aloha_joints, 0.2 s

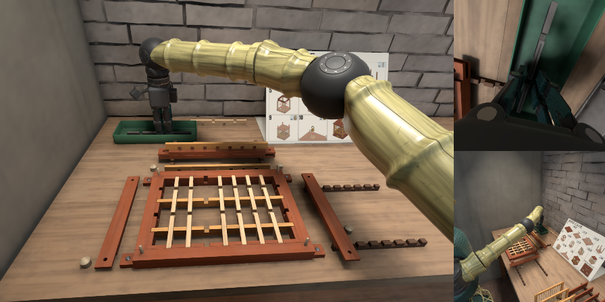R joints 106 -7 65 43 -60 -84 -38, 932 184 39, 0 0 -100, 99 -13 0, 22. Torso joints 409. Camera 190 154 450, 80 -20 -57, -21 -98 4
[1.847, -0.116, 1.130, 0.752, -1.042, -1.470, -0.663, 0.19, 0.409]

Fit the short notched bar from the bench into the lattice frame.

[1.880, -0.113, 1.142, 0.725, -1.026, -1.516, -0.686, 0.19, 0.409]
